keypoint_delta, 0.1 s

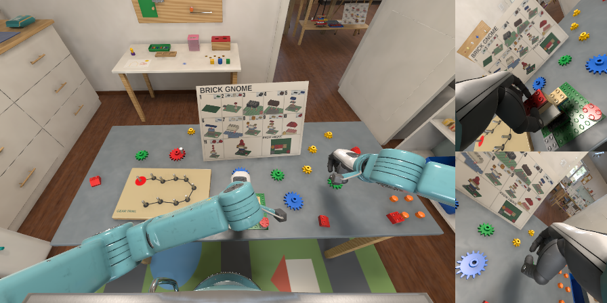R 321 487 291, 0 100 0, 15 0 99, 3, tips 18 34 106, 18 60 107, 6 44 74. L 39 514 233, 0 100 0, -1 0 -100, 16, tips 17 -25 107, 18 -67 108, 6 -45 62. Base. Head 0 52. Camera 630, 0 78 62, 100 0 0

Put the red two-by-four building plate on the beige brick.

R500500500501500505499500496t500500500i500500500m500500500 L499503502500500515500500485t500495498i501506498m500500500 B500500500
